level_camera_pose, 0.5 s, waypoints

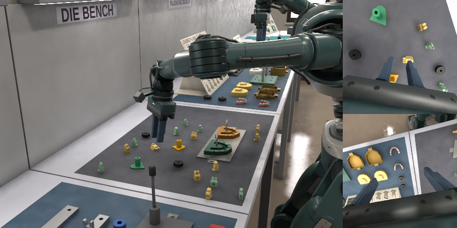R 370 215 1525, 0 100 0, -36 0 -93, 110. L -48 440 1060, -12 99 -6, -42 0 91, 32. Base. Camera 1355, 0 33 95, 100 1 0
R593554631500600500464500407110 L488610515488599494458500591032 B500500500

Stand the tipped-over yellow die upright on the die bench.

L487610516454586521539499592032
